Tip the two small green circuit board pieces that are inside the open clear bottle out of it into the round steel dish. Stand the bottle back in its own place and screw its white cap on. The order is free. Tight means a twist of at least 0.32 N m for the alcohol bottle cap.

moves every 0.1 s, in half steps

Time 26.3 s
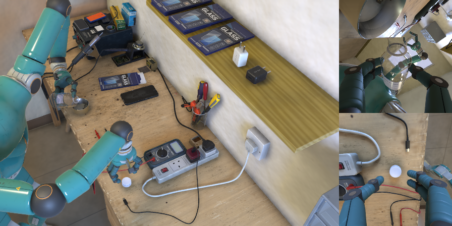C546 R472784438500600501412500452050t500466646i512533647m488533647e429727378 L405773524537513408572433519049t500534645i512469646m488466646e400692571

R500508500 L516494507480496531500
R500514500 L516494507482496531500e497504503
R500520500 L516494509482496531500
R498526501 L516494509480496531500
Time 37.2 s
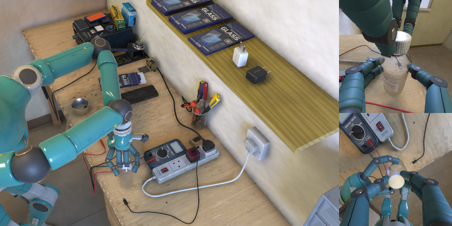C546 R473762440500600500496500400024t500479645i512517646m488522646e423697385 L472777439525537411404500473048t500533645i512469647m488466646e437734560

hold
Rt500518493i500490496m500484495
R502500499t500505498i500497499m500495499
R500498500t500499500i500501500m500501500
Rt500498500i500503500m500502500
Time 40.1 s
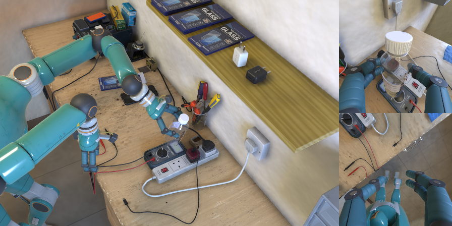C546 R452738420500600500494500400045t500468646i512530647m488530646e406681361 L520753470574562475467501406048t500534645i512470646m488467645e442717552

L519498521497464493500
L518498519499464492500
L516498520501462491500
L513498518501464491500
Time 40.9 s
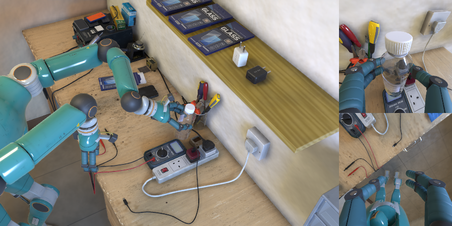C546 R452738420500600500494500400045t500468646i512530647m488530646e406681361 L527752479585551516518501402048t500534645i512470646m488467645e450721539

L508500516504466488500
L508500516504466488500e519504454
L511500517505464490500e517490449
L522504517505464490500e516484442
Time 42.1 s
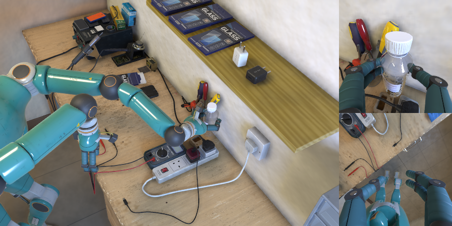C546 R452738420500600500494500400045t500468646i512530647m488530646e406680361 L551761491562532572576499435048t500534645i512471646m488467645e458730495

L521562520501502497500
L512552515e498524490
L504542509499502503500
L498530505
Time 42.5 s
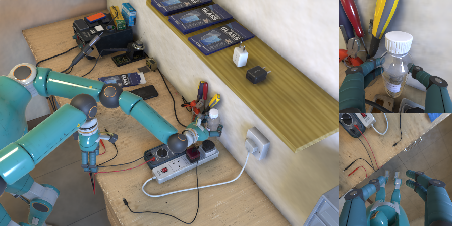C546 R452739420500600500494500400045t500468646i512530647m488530646e406681361 L555773495563531572576498435048t500534645i512470646m488467645e457737493

L498522505496500506500i500508499m500513498
L499516503496500506500
hold
hold
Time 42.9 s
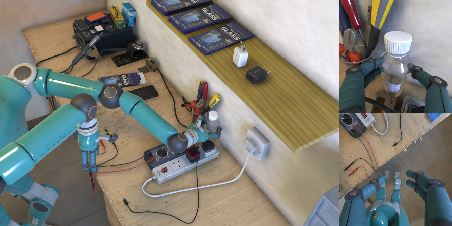C546 R452738420500600500494500400045t500468646i512530647m488530646e406681361 L554777495562534571576499435048t500533645i512470647m488467646e457738493

Lt500487497i500508499m500511498
L500502500t500495499i500503499m500504499
Lt500501500i500499500m500499500
Lt500502500i500498500m500498500
Lt500503500i500497500m500497500
Lt500503500i500496500m500496500
Lt500508500i500489500m500491501
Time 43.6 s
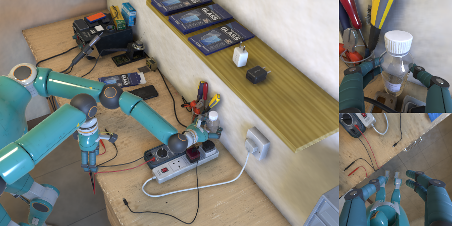C546 R452738420500600500494500400045t500468646i512530647m488530646e406681361 L554777495562535571576499435055t500537645i512466647m488463646e457738493

Li500491500m500493501
Lt500505500m500497501
hold
Lm500501500
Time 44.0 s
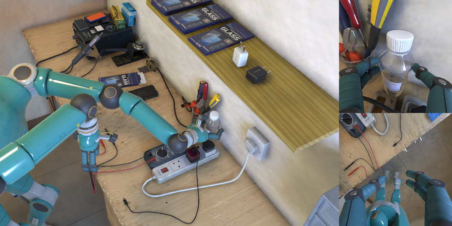C546 R452738420500600500494500400045t500468646i512530647m488530646e406681361 L554777495562535571576499435069t500544646i512458647m488457647e457738493

L500498500
L498496501
L497496499
L496498495
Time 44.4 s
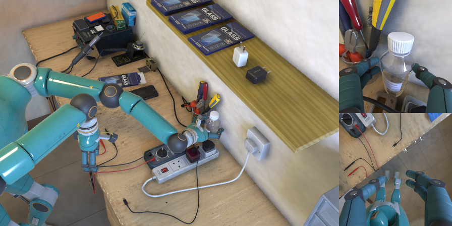C546 R452738420500600500494500400045t500468646i512530647m488530646e406681361 L554776495562534571576499435069t500544646i512458647m488458647e457737494

L495500493
L495500493
L491496488
L485492482
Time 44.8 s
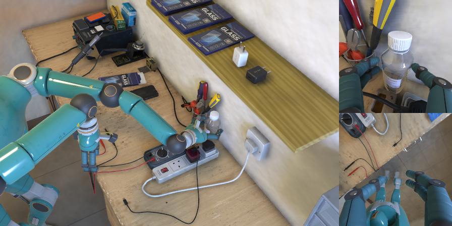C546 R452738420500600500494500400045t500468646i512530647m488530646e406681361 L553776493562534571576499435069t500544646i512458647m488458647e457736494

L477484474
L469478465
L461470455
L457464448
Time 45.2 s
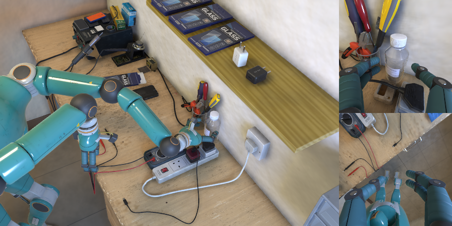C546 R452738420500600500494500400045t500468646i512530647m488530646e406681361 L547772487562534571575499434069t500544646i512458647m488458647e458732495

L456462446
L457464448
L467472459e495472482
L479482474e496478484
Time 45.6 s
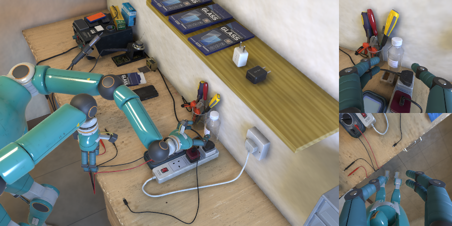C546 R452738420500600500494500400045t500468646i512530647m488530646e406681361 L537764476562534571575499434069t500544646i512458647m488458647e457725493

L489492489e497486493
hold
hold
hold
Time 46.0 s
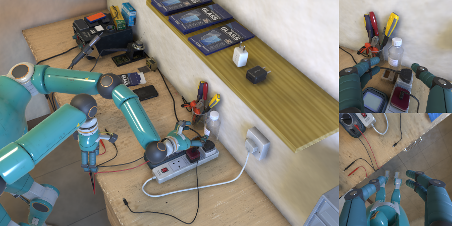C546 R452738420500600500494500400045t500468646i512530647m488530646e406681361 L536763474562534571576499435069t500544646i512458647m488458647e457724492

hold
hold
L500500500
hold
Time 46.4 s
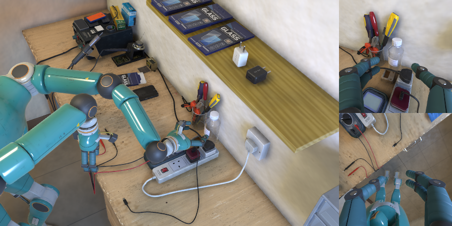C546 R452738420500600500494500400045t500468646i512530647m488530646e406681361 L536763474562534571576499435069t500544646i512458647m488458647e457724492

hold
hold
hold
hold
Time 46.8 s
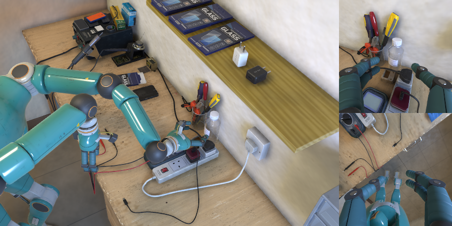C546 R452738420500600500494500400045t500468646i512530647m488530646e406681361 L536763474562534571576499435069t500544646i512458647m488458647e457724492

done
